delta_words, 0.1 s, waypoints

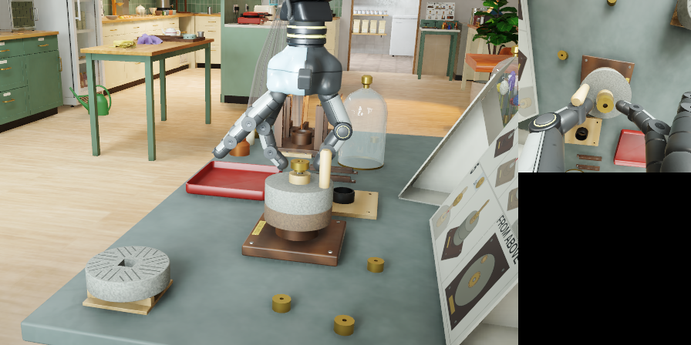R 71 245 873, 0 100 0, -99 0 13, 38, tips 0 -31 175, 30 125 157, 0 30 178, -30 124 157. Camera 1190, 1 30 96, 100 -2 0

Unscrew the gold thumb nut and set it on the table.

R left 1 down 1 near 2 ccw 2 close 13t500508500i500499500m500492500r500500501
